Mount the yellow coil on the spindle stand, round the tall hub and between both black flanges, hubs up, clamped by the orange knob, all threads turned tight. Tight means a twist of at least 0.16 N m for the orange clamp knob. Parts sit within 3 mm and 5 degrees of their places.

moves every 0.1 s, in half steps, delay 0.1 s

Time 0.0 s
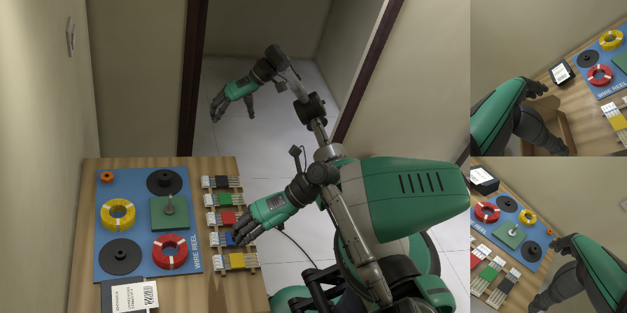C543 R528709511500600499404500473096t515488623i521606624m504606625r487607622l472604602e597722551 L543709408501600500596499527096t515512623i521394624m504394625r487393622l472396602e606689343

hold
B503500500
B510499500
B520499500
R494502498 B528498500
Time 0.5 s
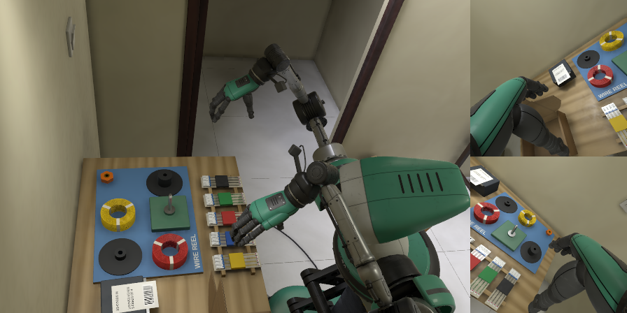C543 R527708510500600499404499473096t515488623i521606624m504606625r487607622l472604602e596722551 L542708408500600500596500527096t515512623i521394624m504394625r487393622l472396602e604689343

L492504498 B532498500
B532498500
B528498500
B520499500
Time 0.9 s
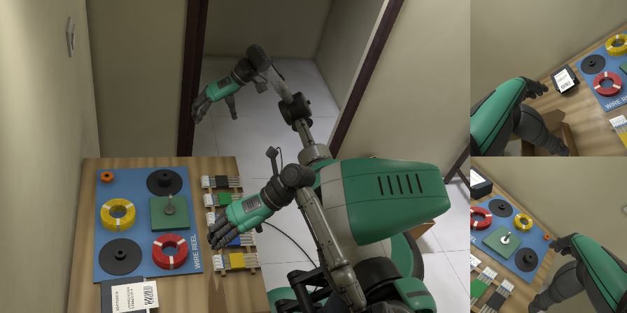C543 R513709507500600499404500473096t515488623i521606624m504606625r487607622l472604602e585722548 L528709405501600500596499527096t515512623i521394624m504394625r487393622l472396602e593689340

B510499500
hold
hold
hold
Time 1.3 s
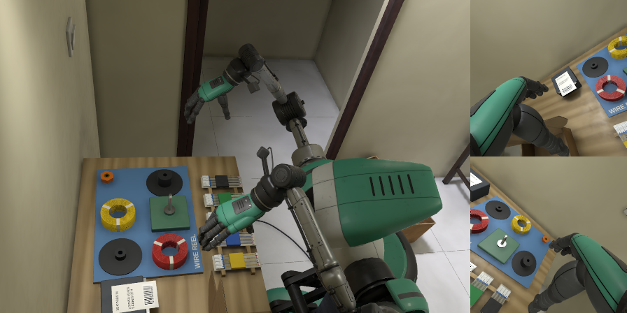C543 R510709507500600499404500473096t515488623i521606624m504606625r487607622l472604602e579722547 L525709404501600500596499527096t515512623i521394624m504394625r487393622l472396602e587689339

hold
hold
R494510500500504500500t500504501i500496501m500496500r500496500l500497502
R488522500500508500500t500510501i500490501m500490500r500490500l500493504
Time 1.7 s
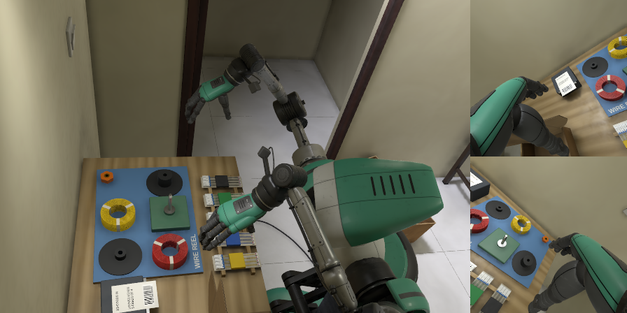C543 R510709507500600499404500473096t515488623i521606624m504606625r487607622l472604602e579722547 L525709404501600500596499527096t515512623i521394624m504394625r487393622l472396602e587689339

R478544499500514500500t500511501i500488501m500488500r500488500l500491504
R466562499500520500500t500513500i500488500m500488500r500488500l501491504
R456580499500526500500t500504501i500499500m500499500r500494500l501495502
R452590499500530500500t501519500i500491500m500495500r500495500l500495502
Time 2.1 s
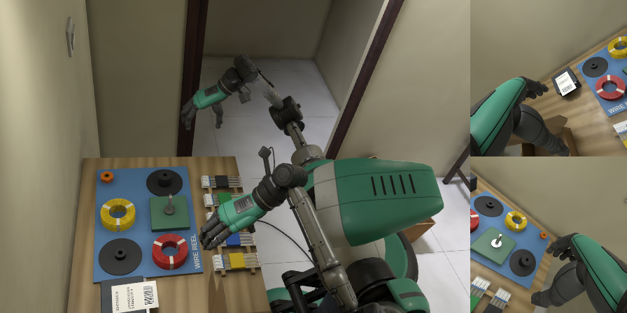C543 R505719506500600499401500483074t515503624i521590626m504592625r488592622l472594607e577728547 L525709404501600500596499527096t515512623i521394624m504394625r487393622l472396602e587689339

R450596497500532500500t500503500i500497500m500495500r500497500
R448596497502532500500t500511499i500494500m500496500l500498501
R448596497502532500500t499494499i500501500m500498500
R448596497502530500500
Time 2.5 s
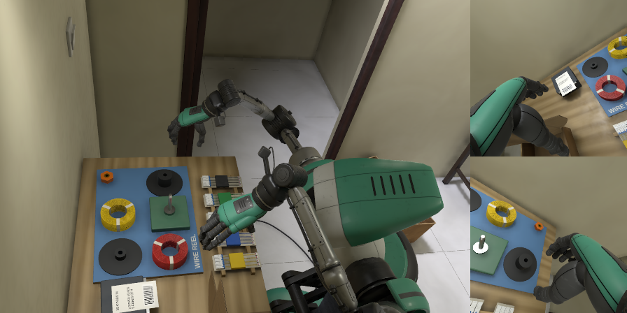C543 R495738506501600500400501505059t515513625i521586626m504588625r488588622l472590609e573738547 L525709405501600500596499527096t515512623i521394624m504394625r487393622l472396602e587689339

R448596497500530502500t500494500
R450592497500530502500
R454582497500528502500
R462568497502524500500
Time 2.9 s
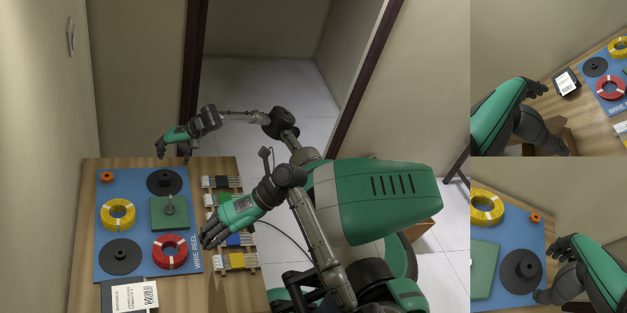C543 R486755505500600499403500523066t515506624i521587626m504588625r488588622l472590609e573739547 L525709405501600500596499527096t515512623i521394624m504394625r487393622l472396602e587689339

R472548497500514500500 L502498500
R482530497500506502500
R490514498
hold
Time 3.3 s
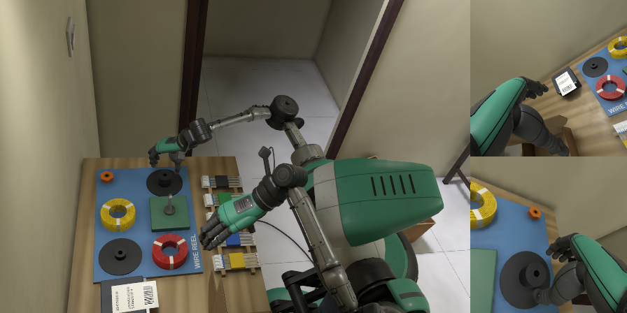C543 R480766505501600500406501534066t515506625i521587626m504588625r488588622l472590609e573726546 L525709404501600500596499527096t515512623i521394624m504394625r487393622l472396602e587689339

hold
hold
hold
hold
R502498502
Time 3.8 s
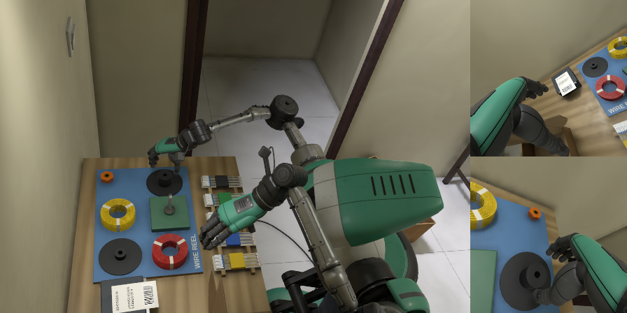C543 R479766505500600500406500534066t515506625i521587626m504588625r488588622l472590609e573726546 L525709405501600500596499527096t515512623i521394624m504394625r487393622l472396602e587689339

hold
R502498500
hold
hold
R500512496
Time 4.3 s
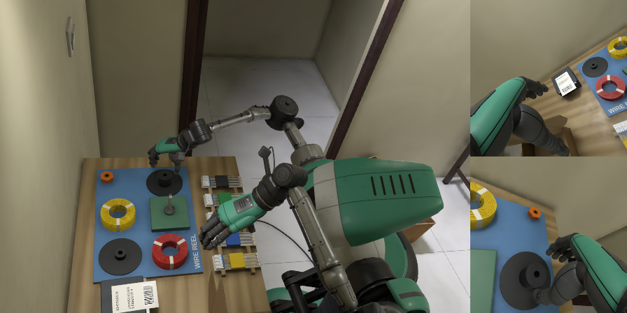C543 R479766505500600500406500534066t515506625i521587626m504588625r488588622l472590609e573727546 L525709405501600500596499527096t515512623i521394624m504394625r487393622l472396602e587689339

R502524494
R502540494
R500544496t500502500i500499500m500497500r500497500l500498500
R500544498t500508500i500493500m500492500r500492500l500493500
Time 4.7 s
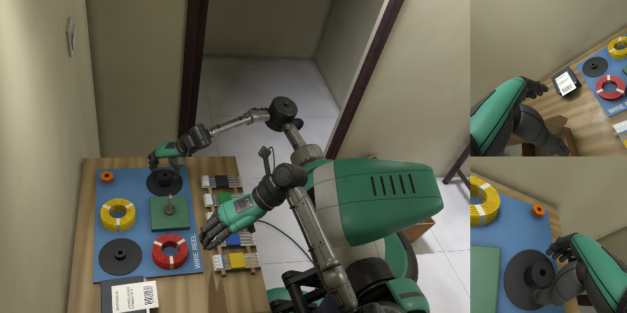C543 R480772504500600500406500534066t515506625i521587626m504588625r488588622l472590609e573728546 L525709405501600500596499527096t515512623i521394624m504394625r487393622l472396602e587689339

R500532500t500511500i500490500m500488500r500488500l500489500
R502518500t500511500i500489500m500488500r500488500l500489500
Rt500510500i500488500m500488500r500488500l500489500
R500500500t500499500i500499500m500501500r500496500l500496500
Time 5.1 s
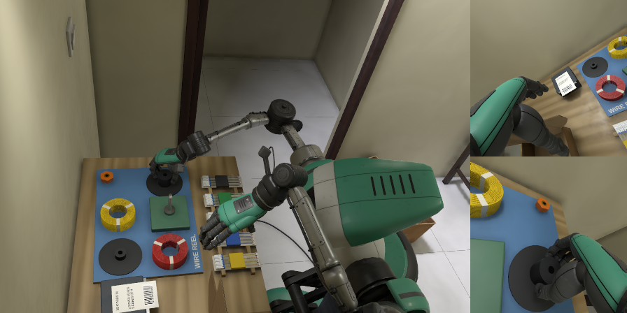C543 R480778504500600500406500534043t515517625i521576626m504575626r488574622l472576609e572731546 L525709405501600500596499527096t515512623i521394624m504394625r487393622l472396602e587689339

Rt500506499i500499499m500500499
Rt501515497i500496498m500499498
Rt501519496i500492498m500496498
Rt501516497m500495499
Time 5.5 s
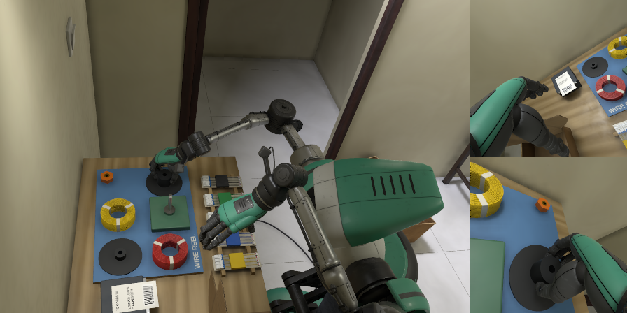C543 R480778504500600500406500534041t515519624i521575625m504576625r488572622l472574609e572731546 L525709405501600500596499527096t515512623i521394624m504394625r487393622l472396602e587689339

Rt501518496i499487498m500491498r500496500l500496500
hold
hold
hold
R500484500
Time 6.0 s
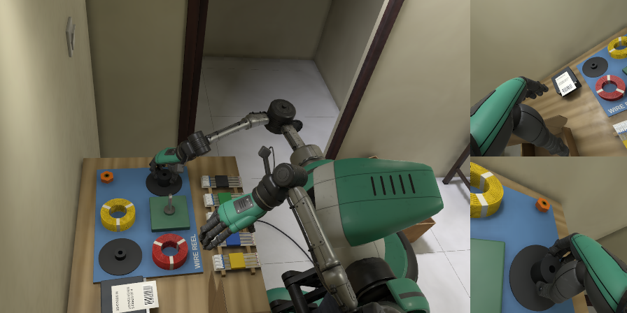C543 R479778504500600500406500534040t515520624i521574625m503575625r488568622l472570609e572731546 L525709405501600500596499527096t515512623i521394624m504394625r487393622l472396602e587689339

R502468498
R504444490500496500500
R505426480500492500500
R507408470500488500500
